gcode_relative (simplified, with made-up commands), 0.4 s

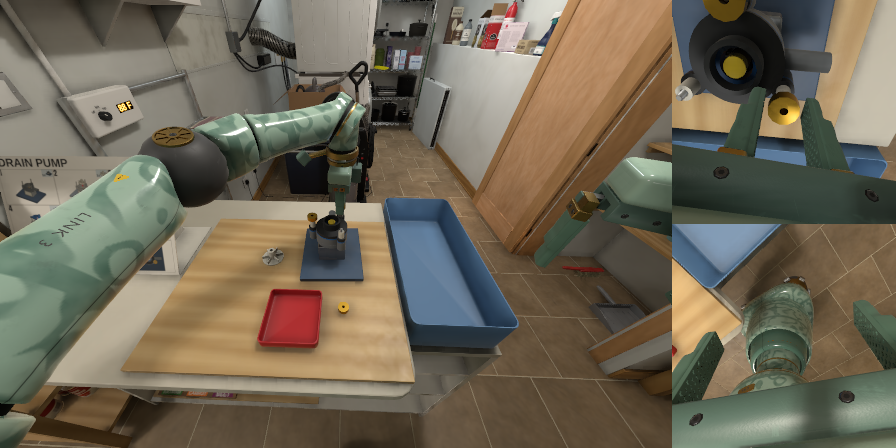R 382 -267 284, 0 0 -100, -32 -95 0, 110. L 641 78 155, 1 1 -100, 100 3 1, 31. Camera 178 13 493, 75 12 -65, 16 -99 0

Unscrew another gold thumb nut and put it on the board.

T2 G91 G1 X0.2 Y0.2 Z0.3 A0.6 B1.0 C-51.6 S31.5
